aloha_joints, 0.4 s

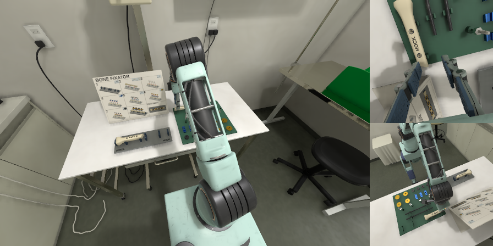R joints -7 48 -12 73 11 61 84, 635 1 855, -1 1 -100, -100 1 1, 45. Torso joints 289. Base. Camera -5 115 1421, 62 -16 -76, -26 -97 0
[-0.126, 0.841, -0.216, 1.266, 0.188, 1.068, 1.464, 0.33, 0.289, 0.000, 0.000, 0.000]

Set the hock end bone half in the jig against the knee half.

[-0.052, 0.915, -0.217, 1.136, 0.193, 1.118, 1.409, 0.33, 0.289, 0.000, 0.000, 0.000]
